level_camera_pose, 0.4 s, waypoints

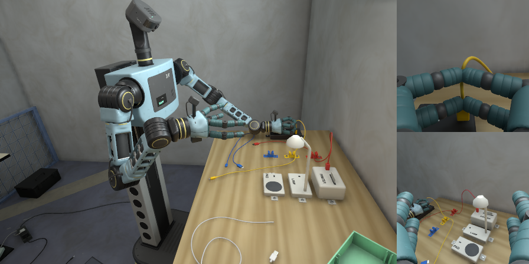R 64 275 645, 93 6 35, 34 11 -93, 112, tips 19 -66 131, 19 66 131, -19 66 131, -19 -66 131. L 463 536 1091, 98 -5 -21, -20 3 -98, 0, tips 19 5 110, 19 -6 110, -19 -6 109, -19 6 109. Base. Camera 617, -5 43 90, 99 11 0
R516569411593506535534511407112t500500500i500500500m500500500r500500500 L616634523598495479480503402000t500500500i500500500m500500500r500500500 B500500500

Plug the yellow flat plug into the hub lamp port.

R517569411593506535534511407112 L616635523598496479479503402024t500515499i500484499m500484499r500516499
